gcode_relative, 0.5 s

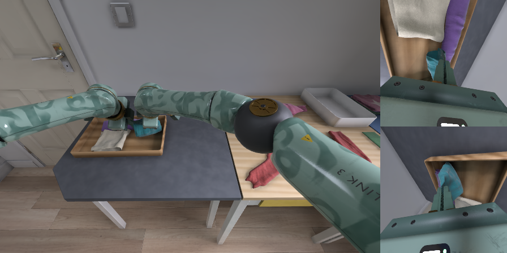R 671 158 110, 57 24 -79, -81 -2 -59, 3. L 668 243 100, 56 -1 -83, 83 0 56, 3. Base. Head 0 42. Camera 193 0 501, 74 0 -67, 0 -100 0

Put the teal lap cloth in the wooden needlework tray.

T1 G91 G1 X-18.5 Y0.4 Z-19.5 A0.0 B2.9 C0.0 S0.5
T2 G91 G1 X-18.9 Y-0.6 Z-19.5 A0.0 B2.6 C0.4 S0.4
